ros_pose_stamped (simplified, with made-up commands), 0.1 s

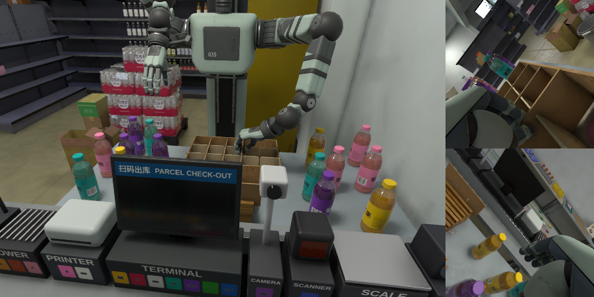R 472 -142 254, 0 0 -100, 100 0 0, 81, tips 13 -10 103, 18 89 104, 3 90 105, -11 90 102. L 427 114 23, -4 -25 -97, 16 95 -25, 0, tips 14 -38 103, 18 -47 105, 4 -46 104, -10 -45 101. Base. Camera 1199 130 468, -86 -10 -49, -12 99 0
right_pose: {position: {x: 0.4721, y: -0.1424, z: 0.2537}, orientation: {x: 0.707, y: 0.707, z: -0.001, w: 0.000}}
right_gripper: {position: 0.0806}
right_thumb: {thumb_x: 0.0125, thumb_y: -0.0103, thumb_z: 0.1033}
right_index: {index_x: 0.0178, index_y: 0.0890, index_z: 0.1043}
right_middle: {middle_x: 0.0033, middle_y: 0.0896, middle_z: 0.1053}
right_ring: {ring_x: -0.0106, ring_y: 0.0899, ring_z: 0.1022}
left_pose: {position: {x: 0.4269, y: 0.1141, z: 0.0227}, orientation: {x: -0.081, y: -0.988, z: 0.127, w: 0.012}}
left_gripper: {position: 0.0000}
left_thumb: {thumb_x: 0.0138, thumb_y: -0.0380, thumb_z: 0.1026}
left_index: {index_x: 0.0182, index_y: -0.0469, index_z: 0.1055}
left_middle: {middle_x: 0.0042, middle_y: -0.0457, middle_z: 0.1041}
left_ring: {ring_x: -0.0103, ring_y: -0.0454, ring_z: 0.1009}
base: {forward: 0.0000, left: 0.0000, turn_left: 0.000}

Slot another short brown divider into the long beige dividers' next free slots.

right_pose: {position: {x: 0.4723, y: -0.1424, z: 0.2538}, orientation: {x: 0.707, y: 0.707, z: 0.000, w: 0.000}}
left_pose: {position: {x: 0.4269, y: 0.1149, z: 0.0144}, orientation: {x: -0.080, y: -0.989, z: 0.126, w: 0.011}}
left_gripper: {position: 0.0006}
left_thumb: {thumb_x: 0.0150, thumb_y: -0.0690, thumb_z: 0.0817}
left_index: {index_x: 0.0150, index_y: -0.0189, index_z: 0.0885}
left_middle: {middle_x: 0.0042, middle_y: -0.0351, middle_z: 0.0982}
left_ring: {ring_x: -0.0101, ring_y: -0.0437, ring_z: 0.1002}
